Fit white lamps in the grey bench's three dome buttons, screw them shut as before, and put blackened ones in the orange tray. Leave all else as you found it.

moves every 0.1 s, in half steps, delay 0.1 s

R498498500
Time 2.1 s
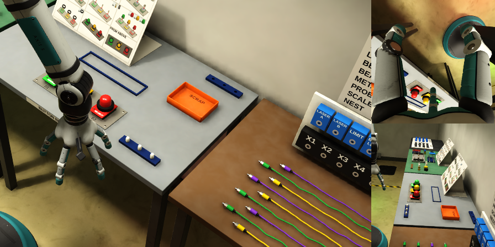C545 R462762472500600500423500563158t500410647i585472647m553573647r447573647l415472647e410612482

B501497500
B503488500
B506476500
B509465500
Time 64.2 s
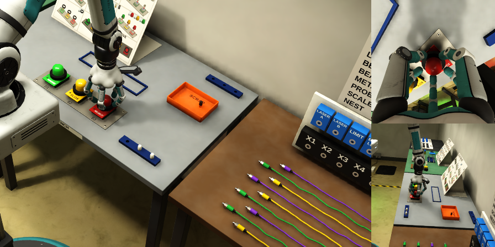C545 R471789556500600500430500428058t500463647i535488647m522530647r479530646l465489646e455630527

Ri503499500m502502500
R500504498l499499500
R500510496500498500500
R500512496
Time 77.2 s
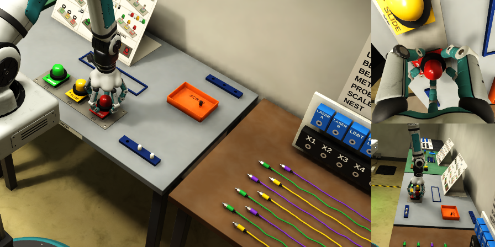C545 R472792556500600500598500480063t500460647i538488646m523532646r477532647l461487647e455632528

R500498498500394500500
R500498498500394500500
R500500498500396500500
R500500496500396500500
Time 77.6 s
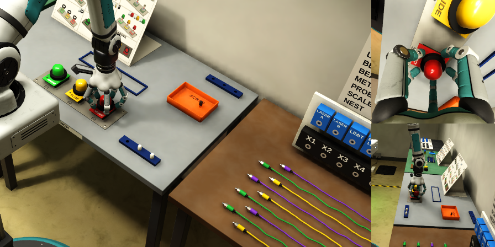C545 R471792556501600500583500556063t500460647i538488646m523532646r477532647l461487647e455632528

R500498496500394500500
R500498498500394500500
R500498498500396500500
R500498498500396500500
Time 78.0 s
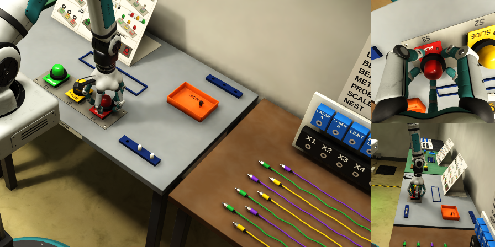C545 R471792556500600500509500600063t500460647i538488646m523532646r477532647l461487647e455633528

R500498498500394500500
R500498498500394500500
R500498496500396500500
R502498496500396500500
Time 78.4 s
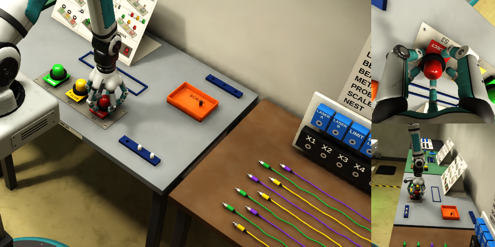C545 R471792556500600500443500582063t500460647i538488646m523532646r477532647l461487647e455633528

R500498498500394500500
R500498498500394500500
R500498498500422500500l501500500
R500498498500466500500
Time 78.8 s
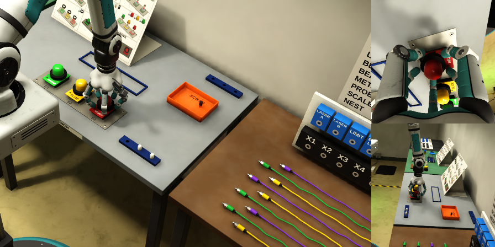C545 R471792556500600500401500517063t500460647i538488646m523532646r477532647l461487647e455633528

hold
hold
Rt500503500i498500500m499499500r501499500l502501500
Rt500506500i495501500m497496500r503496500l505502500
Rt500506500l505502500
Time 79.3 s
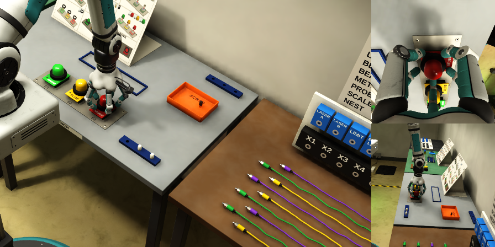C545 R471792556500600500400500502061t500462647i537488646m523531646r477532646l463488647e455633528

R500498496500508500500i496502500m497496500r503496500l505502500
R500498496500546500500t500500499i495502500m497496500r503496500l505502500
R500500496500584500500t500503499i499501500m499499500r501499500l502501499
R500500498500602500500t500507498i495502498m497496498r503495498l507502497
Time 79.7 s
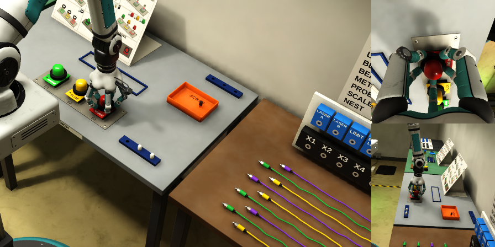C545 R471792556500600500401500516054t500464647i533489647m521528647r479528647l467490647e455632528

R500500498500604500500t500508498m496495498
R500500498500606500500i494502498m496495498r503495498
R500498498500606500500t500506498l507501498
R500498498500604500500
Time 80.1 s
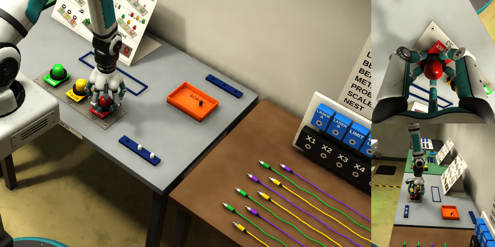C545 R471792556500600500450500586053t500465647i532489647m521528647r480528647l467490647e456633528

R500498498500604500500i495502498
R500498498500606500500
R500498498500606500500
R500498498500606500500
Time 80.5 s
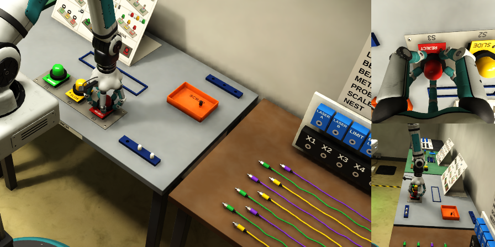C545 R471792556500600500516500599053t500465647i532489646m521528647r480528647l467490647e456633528

R500498498500606500500
R500498498500604498500
R500498498500604498500
R500498498502606500500
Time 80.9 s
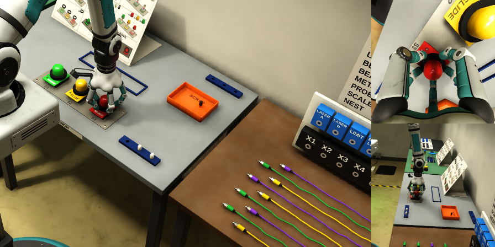C545 R471792556500600500587500550053t500466647i532489646m521528647r480528647l467490647e455633528

R500498498502606500500
R500498498500606500500
R500498498500606500500
R500498496500604500500m495496498r504494498l507500498
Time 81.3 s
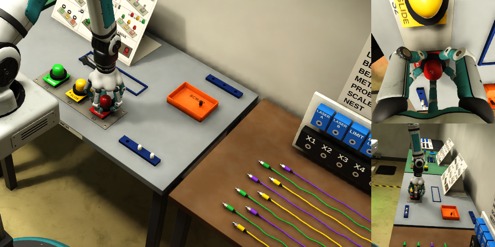C545 R471792556500600500598500482053t500466647i532490646m521528647r480528647l467490647e455633528

R500498496500604500500
R500498496502606500500
R500498496502606500500
R500498496500606500500
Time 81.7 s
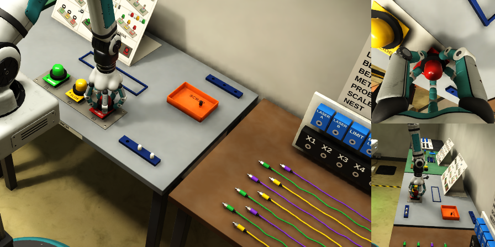C545 R471792556500600500548500412053t500465647i533490646m520528647r480528647l468489647e455633528

R500498498500606500500
R500498498500602500500
R500498496500568500500
R500498496500528500500
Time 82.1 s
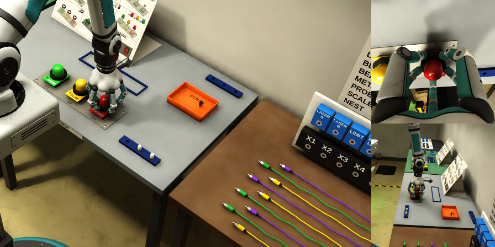C545 R471792556500600500475500403053t500465647i533490646m520528647r480528647l468489647e455633528

hold
hold
Rt500505499i496501499m497496498r504496498l506501498
Rt500502499i498500499m499498499r502498499l502500499
R500498498500498500500t500500499i501500500m500501500r500501500l499500500
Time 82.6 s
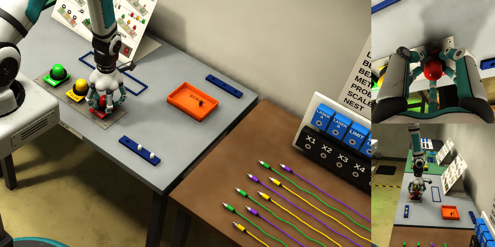C545 R471792556500600500469500405053t500465647i533489646m520528646r480528647l467489647e455633528

R500498498500490500500t500499500m500501500
R500498498500456500500m500501500r499501500
R500498498500418500500t500499500i501500500m501501500l499500500
R500498498500400500500t500498500i502499500m502502500r499502500l498499500
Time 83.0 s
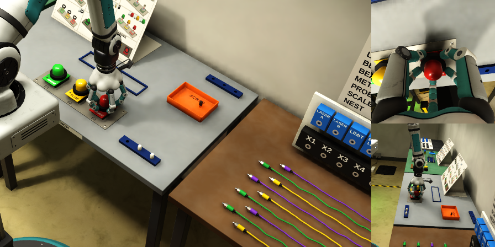C545 R471792556500600499502499400056t500463647i535490647m521530646r478529647l466489647e455633528

R500498498500396500500t500496500i504497500m503503500r498503500l495499500
R500498498500396500500i503498500m502502500r498503500l496499500
R500498498502398500500
R502500496500398502500
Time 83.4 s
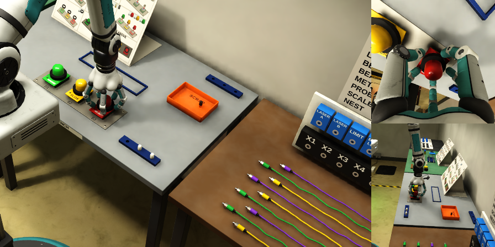C545 R471792556501600500571500430063t500460647i538487647m523532647r476532647l462488647e455633528

R502500496500396500500
R500498498500396500500
R500498498500396500500
R500498498500396500500
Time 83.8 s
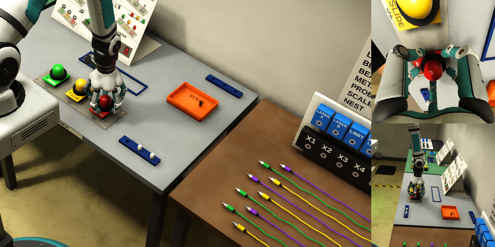C545 R471792556501600500600499501064t500459647i538487647m523532647r476532647l461488647e455633528

R500498496500398500500
R500498498500398500500
R500498498500396500500
R500498498500396500500
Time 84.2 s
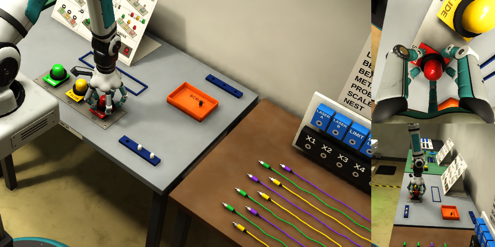C545 R471792556500600500577499563064t500459647i538487647m523532647r476532647l461488647e455633528

R500498498500396500500
R500498498500396500500
R500498496500398500500
R500498496500398500500
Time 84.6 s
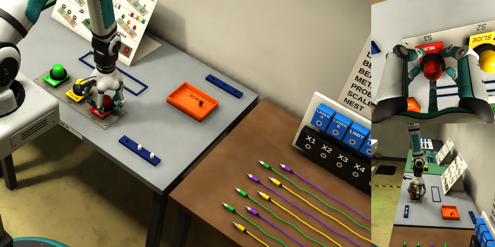C545 R471792556500600500501500600064t500459647i538487647m523532647r476532647l461488647e455633528

R500498498500396500500
R502498498500396500500
R500498498500404500500
R500498498500440500500
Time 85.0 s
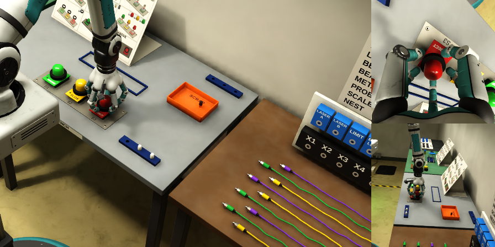C545 R471792556500600500431500573064t500459647i538487647m523532647r476532647l461488647e456633528

R500498498500478500500
hold
hold
Rt500503500i498501500m499499500r502498500l503501500
Rt500507500i495502500m497496500r504496500l506502500
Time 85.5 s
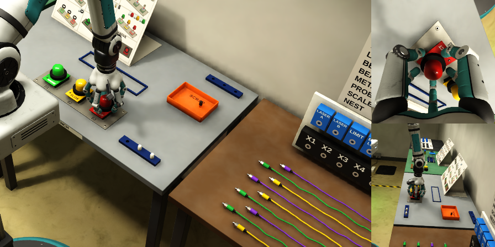C545 R471792556500600500425500566064t500460647i538487647m523532647r476532647l462488647e456633528

R500500496500502500500r503496500
R500500496500510500500t500507500i495502500m497496500r503495500l506502500
R500498498500544500500t500501499i495502500m497496500r501498500l506502500
R500498498500582500500t500503498i499500499m499499499r501498499l502501499
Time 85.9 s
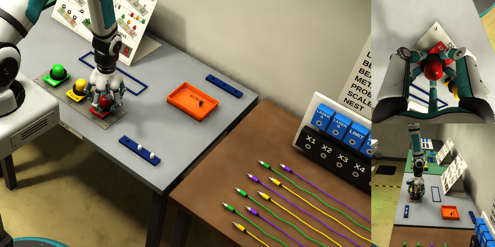C545 R472792556500600500430500571054t500465648i533489647m521529647r479529647l467490647e456633528

R500498498500600500500t500507497i495502498m496495498r504494497l506502497
R500498498500604500500t500511497i490503496m494492496r507490496l511503495
R500498498500604500500t500512496i487504495m492489495r508489495l514504494
R500498498502604500500l513503495
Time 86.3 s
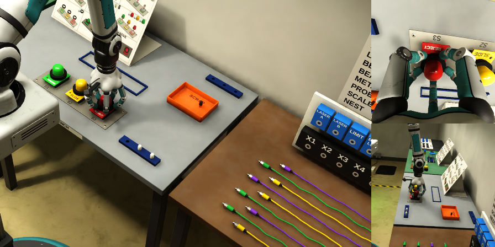C545 R472793556500600500496500600052t500466647i532490646m521528646r480528646l468490647e456633528

R500498498502604500500
R500498498500602500500
R500498498500602500500
R500498498500604500500
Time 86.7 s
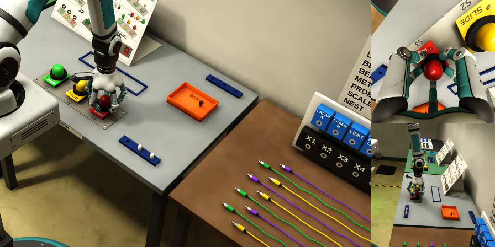C545 R471793556500600500574500567052t500466647i532490646m521528646r480528646l468490646e455633528

R500498498500604500500
R500498498500604500500
R500498498502604500500
R500498498502604500500
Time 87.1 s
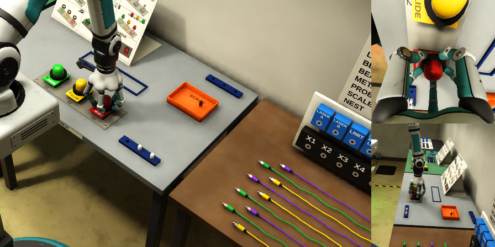C545 R471793556500600500600500505052t500466647i532490646m521528646r480528646l468490646e455633529

R502496498500604500500
R502498498500602500500m491491496
R500498498500602500500
R500496496500604500500
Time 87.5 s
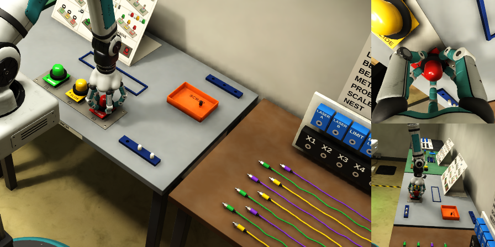C545 R471793556500600500568500427052t500466647i532489646m521528646r480528646l468491646e456633528

R500498496500604500500
R500498496500604500500i489506495m489491495r506488495l513500495
R500496496500602500500
R500496496500584500500i490509496m487494496r503487496l515497496
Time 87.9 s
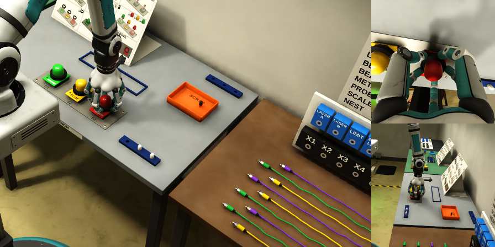C545 R471793556500600500508500400052t500467647i531487646m523526646r483529646l467493646e456633528

R500498496500562500500i491511496m485495495r502486496l515496495
R500496498500536500500i492512496r501485496l516494495
R500496498
R500498498500506500500i492514496r499485496l516493495
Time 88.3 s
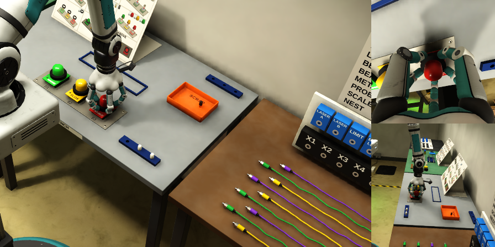C545 R471793556500600500471500404051t500467647i531486646m520528646r483529646l467493646e456633528

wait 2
Rt500508498i493509497m492494497r503491497l511500497
Rt500503499i497503499m497498499r500496499l504499499
R500498496500502500500t500499500i500499500m500501500r500501500l500499500
R500494496i501500500l500499500
R500474498500500500500t500499500m500501500r499500500l500499500
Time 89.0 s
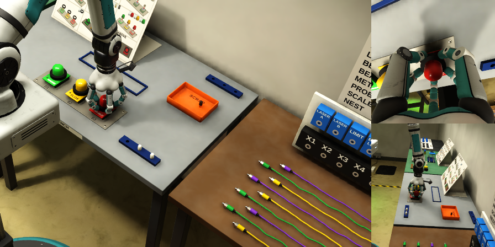C545 R471793556500600500471500404054t500465647i532486647m520529646r482530647l466493647e455633528

R498452500500498500500i501501500m501501500r499500500l499499500
R486436508500492500500t500497500i503500500m502502500r498502500l497498500
R470436518500488500500t500494500i507499500m505505500r495505500l494496500
R452458536500486500500t500491500i510499500m506507500r493507500l492495500
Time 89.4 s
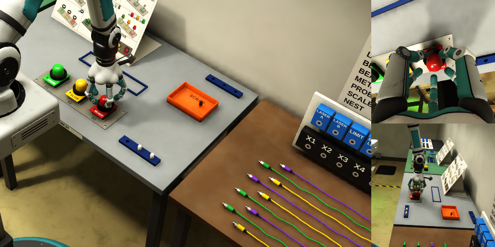C545 R470784557500600500474500403056t500464647i534487647m521530646r481530647l465492647e452626525

R436484546500486500500t500490499i511498500m507509500r492508500l490495500
R434498548500486500500l493496500
R440500542500486500500m502503500
R452498534500486502500
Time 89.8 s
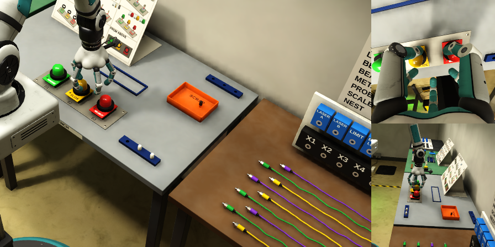C545 R456779567501600499485500401080t500452646i546485647m528539647r472539647l454486647e440623528

R462498524500486502500t500499500
R480498512
R494498502
hold
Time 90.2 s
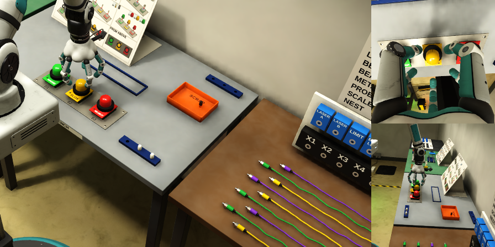C545 R449779572500600499493499400081t500451646i547484647m529540647r472539647l454485647e437624530

hold
R500518498t500503500i497501500m498497500r502497500l504501500
R500538498t500504500i495502500m497496500r503496500l505502500
R500548498t500504500m497496500r503496500l505502500
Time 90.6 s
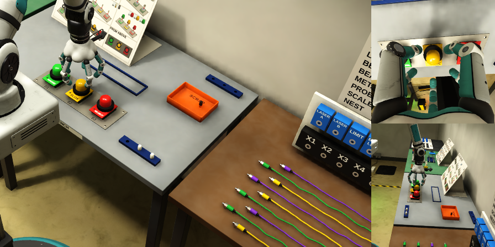C545 R449782572500600499493499400078t500453646i545485647m528538647r472538647l455486647e437627532

R502546498t500504500i495502500m497496500r503496500l506502500
R500538496t500504500i495502500m497496500r503496500l506502500
R500528496t500504500i495502500m497496500r503496500l506502500
R500514496t500504500i495502500m497496500r503496500l506502500
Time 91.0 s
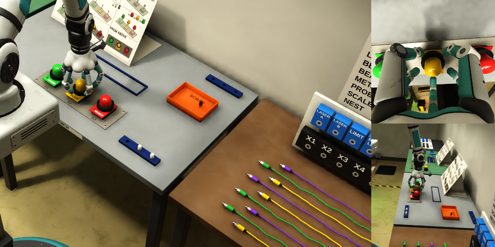C545 R449791572500600499493499400067t500458646i539487647m524533647r476533647l462488647e439634537

R500504498502498500500t500504500i495502500m497496500r503496500l506502500
R500498498t500504500i495502500m497496500r503496500l506502500
Rt500504500i495501500m497496500r503496500l503501499
Rt500504500i498500500m497496500r503496500l501500499
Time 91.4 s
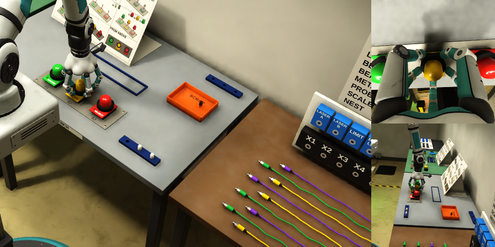C545 R449793572500600500494500400056t500463646i534489647m521529647r479529647l467490647e439635537

Rt500504500i500500499m500500499r500500499
R500498498500498500500t500502499i495502498m497496498r503496498l506502498
Rt500507497i487504495m493490495r508490495l513505495
Rt500511495i481506493m489484493r512484492l519506492
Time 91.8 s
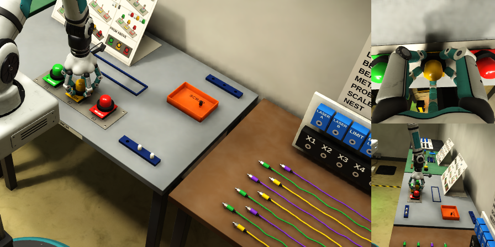C545 R449793572500600500495500400052t500466646i533490646m520527646r480527646l469490646e439635537

Rt500512495i480506492m488484492r512483492l520507491
R502496496500498500500t500511496r512484492l519507492
R502496496500494500500
R500496498500480500500
R500496498500460500500m489485493r513486493
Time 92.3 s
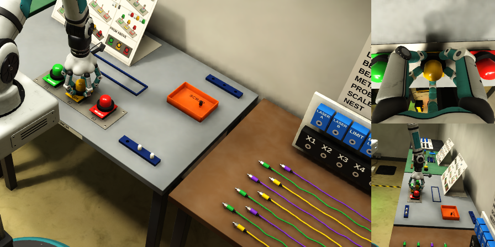C545 R449793572500600500498500400051t500466646i532490646m519527646r479526646l469489646e439635537

R500496498500430500500
R500496498500404500500
R500496498500396500500i481504493r514486492l519509492
R500496496502396500500
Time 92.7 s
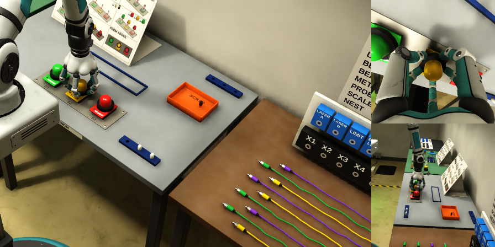C545 R449793572500600499553499415051t500466646i532490646m519527646r480527646l469490646e439635537

R502496498502398500500
R502498498500398500500
R500498498500398500500
R500496498500398500500
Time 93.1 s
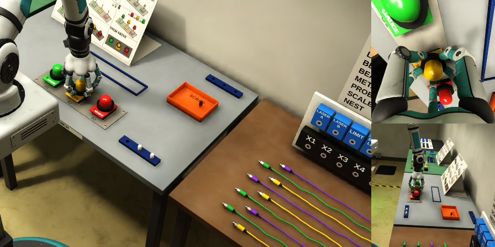C545 R449793572500600500597500476051t500466646i532490647m520527646r480527646l469490647e439635537

R500496498500398500500
R500498498500398500500
R500498498500398500500
R500496498500398500500
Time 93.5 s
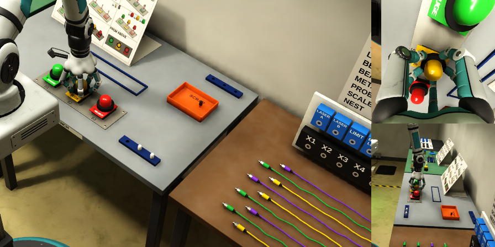C545 R449793572500600500581500558051t500466646i532490647m520527646r480527646l469490647e439635537

R500496498500398500500
R500498498500398500500
R500498498500398500500i480505492m487485492r513486492l519506491
R498496498500400500500
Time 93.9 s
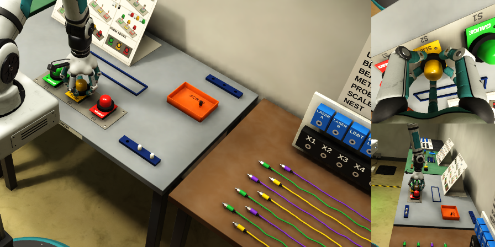C545 R449793572500600500518500598051t500466646i532490647m520527646r480527646l469490647e439635537

R498496496500400500500
R500498496500398500500
R500498496500398500500
R500496496500398500500
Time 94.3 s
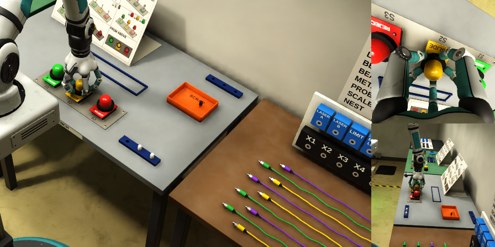C545 R449792572500600500446500584051t500466646i532490647m520527646r480527646l469490647e439635537

R500496496500396500500
R500498496500396500500
R500498496500394500500
R500496496500392500500
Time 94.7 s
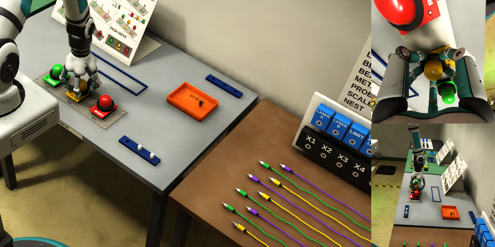C545 R449792572499600500402500521051t500466646i532490647m520527646r480527646l469490647e439635537

R500496496500392500500
R500498496500394500500
R500498496500394500500
R500496496502394500500
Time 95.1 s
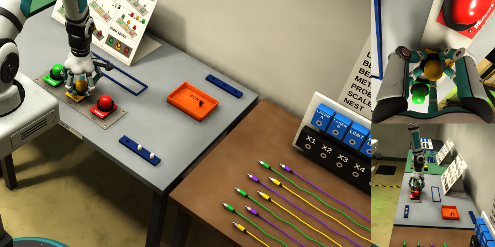C545 R449792572500600499417499444051t500466646i532490647m520527646r480527646l469490647e439635537

R500496496502402500500
R500498496500442500500i481505492r514486492l518508492
R500498496500480500500
hold
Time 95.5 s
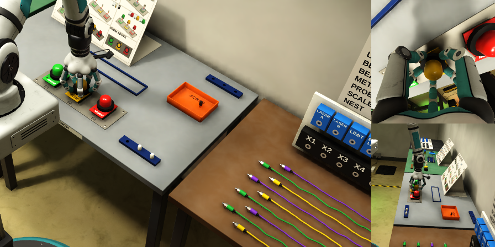C545 R449792572500600500451500413051t500466646i532490647m520527646r480527646l469490647e439635537

hold
R502498496500502500500t500508497i486503495m491490495r510490495l513505495
Rt500502499i496501499m497497499r503497499l504502499
Rt500499500i501500500m500501500r500501500l500499500
R500498496500502500500
Ri501500500m500501500r500500499l500500499
R500498498500510500500t500499500m501501500r500501500l500500499
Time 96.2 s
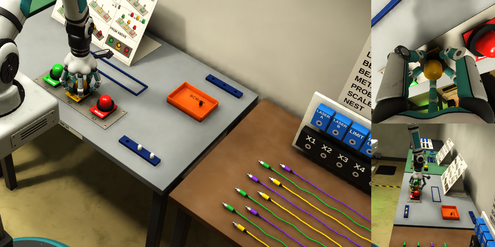C545 R449792572500600500451500413055t500464646i534489647m521529647r479528647l467489647e439634537

R500498498500546500500t500497500i503499500m502503500r498503500l497500500
R500498498500584500500t500496500l497499500
R502498498500602500500t500498500
R502498498500604500500t500501500i502500500m501501500
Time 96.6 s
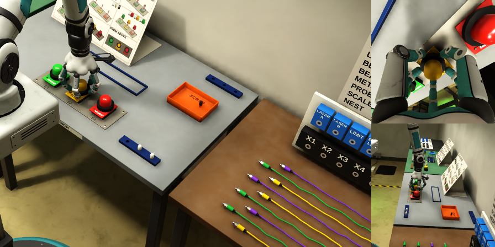C545 R449792572500600499425499434060t500461646i536488647m522531647r478531647l465489647e439635537

R500498498500604500500t500501500r499501500l498499500
R500498498500604500500i501500500
R500498498500606500500t500499501
R500498496500606500500
